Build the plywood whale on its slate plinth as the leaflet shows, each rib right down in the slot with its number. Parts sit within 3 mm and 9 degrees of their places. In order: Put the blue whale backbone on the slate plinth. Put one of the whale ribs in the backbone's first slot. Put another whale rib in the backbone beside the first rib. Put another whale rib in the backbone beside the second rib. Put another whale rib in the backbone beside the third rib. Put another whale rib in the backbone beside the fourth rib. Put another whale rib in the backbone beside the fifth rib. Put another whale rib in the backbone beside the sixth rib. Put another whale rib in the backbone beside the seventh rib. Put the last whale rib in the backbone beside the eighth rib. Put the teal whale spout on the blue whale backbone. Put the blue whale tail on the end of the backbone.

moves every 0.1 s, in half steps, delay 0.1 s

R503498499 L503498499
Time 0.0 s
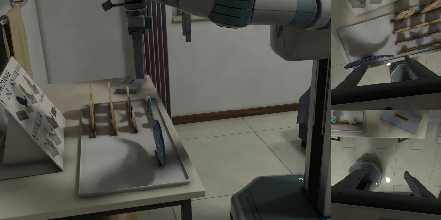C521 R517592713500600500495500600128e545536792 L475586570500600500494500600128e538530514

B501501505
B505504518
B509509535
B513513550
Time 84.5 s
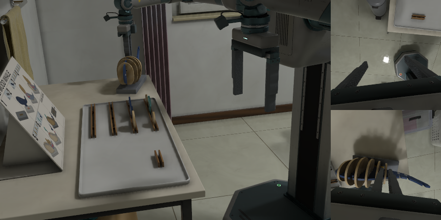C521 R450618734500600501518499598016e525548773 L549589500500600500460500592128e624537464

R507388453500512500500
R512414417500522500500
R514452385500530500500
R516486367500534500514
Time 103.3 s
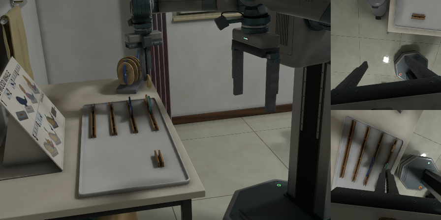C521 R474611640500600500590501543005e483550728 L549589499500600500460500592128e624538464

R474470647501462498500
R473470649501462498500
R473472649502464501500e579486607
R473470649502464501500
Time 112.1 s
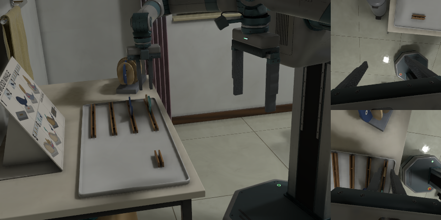C521 R472630660500600500599500517030e492557743 L549589499500600500460500592128e624537464

hold
R500520500
R497540501
R497550501
R499546502e499516495
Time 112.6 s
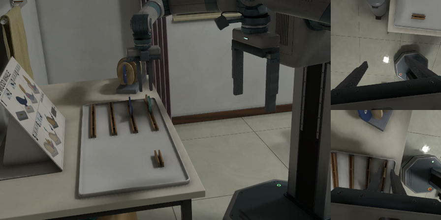C521 R472633660500600500599500516030e492559743 L549589499500600500460500592128e624537464

R502534501e497506494
R502522501500502500500e497506494
hold
hold
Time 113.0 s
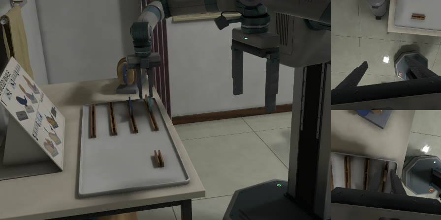C521 R471639660500600500599500516030e492560742 L549589499500600500460500592128e624537464

hold
R500498500500500500470
hold
hold
R502498501
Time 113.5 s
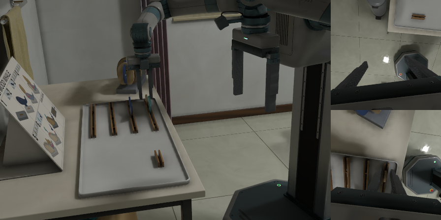C521 R471640660500600500599500516030e492561742 L549589499500600500460500592128e624537464

hold
hold
hold
hold
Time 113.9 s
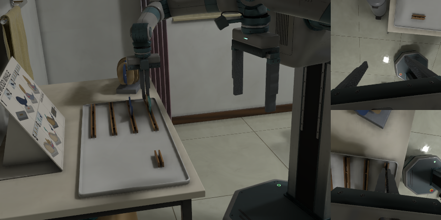C521 R471640660500600500599500516005e492561742 L549589499500600500460500592128e624537464

R502494501
R502474501
R502446501
R500410504500498500500
R499384513500494500500
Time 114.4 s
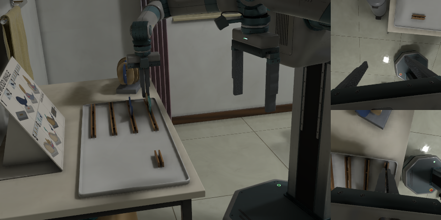C521 R471637660500600500599500516005e492560742 L549589499500600500460500592128e624537464

R496372535500486500500
R491376558501478498500
R486390587501468498500
R481408607501462498500e557460569 Le496502500
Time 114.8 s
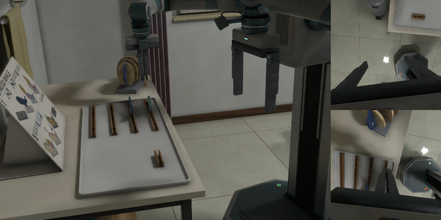C521 R470619664500600500598500522005e495553746 L549589499500600500460500592128e624537464

R479430622500456500500
R478446628500452500500
R477458633500450500500
R476466635502450501500
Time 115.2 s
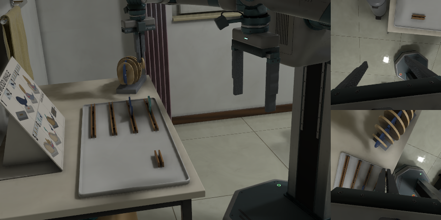C521 R467606682500600500590500543005e505547758 L549589499500600500460500592128e624537464

R476470635502448501500
R478472636502448501500
R478472636502448501500
R478472636502450501500
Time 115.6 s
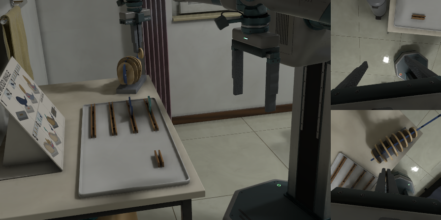C521 R463601703500600500575500566005e517546768 L549589499500600500460500592128e624537464

R478472636502450501500
R476472635502450501500
R476474635502448501500
R475480636502448501500
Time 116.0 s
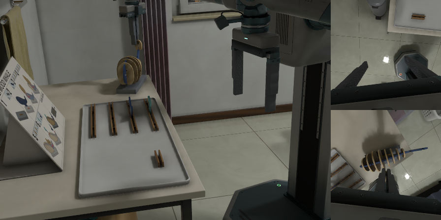C521 R458596727500600500551500586005e528545775 L549589500500600500460500592128e624537464

R476494635502448501500
R477510630502452501500
R483530604502462501500
R491546571502474501500
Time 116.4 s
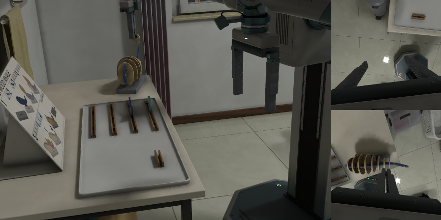C521 R455596745500600499529501596005e532545777 L549589500500600500460500592128e624537464

R495542539502484501500
R498530520
R501516510502496501500
hold
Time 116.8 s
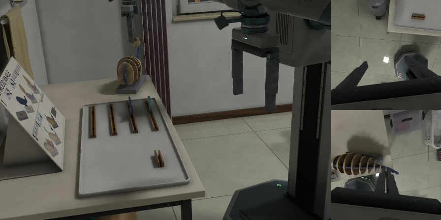C521 R453602755500600500517500599005e534545778 L549589500500600500460500592128e624537464

hold
hold
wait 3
R502496497
hold
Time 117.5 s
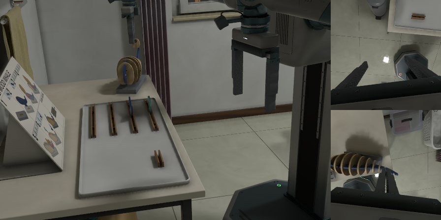C521 R453603755500600500517500599005e535545778 L549589500500600500460500592128e624537464

hold
hold
hold
R504516500
R503536502e501508503
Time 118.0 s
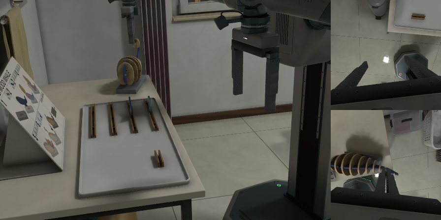C521 R453603755500600500517500599005e534545778 L549589500500600500460500592128e624537464

R503554502e503510502
R502558501499500502500e502510501 Le498496499
R503550499
R503538499
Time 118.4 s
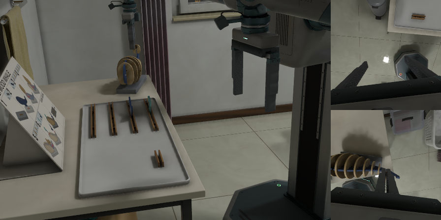C521 R453611755500600500517500599005e535546779 L549589500500600500460500592128e624538464

R503536499
R503536499
R503540499
R501538498
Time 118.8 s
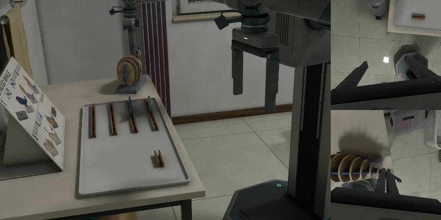C521 R453618755500600500517500599005e535547779 L549589500500600500460500592128e624537464

R501536498
R503532499
R503522499
hold
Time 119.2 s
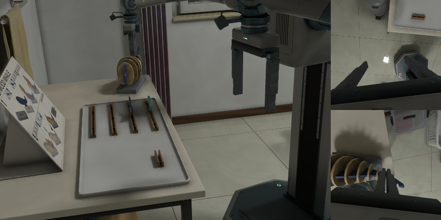C521 R453624755500600500517500599005e535547779 L549589500500600500460500592128e624537464

hold
hold
R502498501500500500511
hold
hold
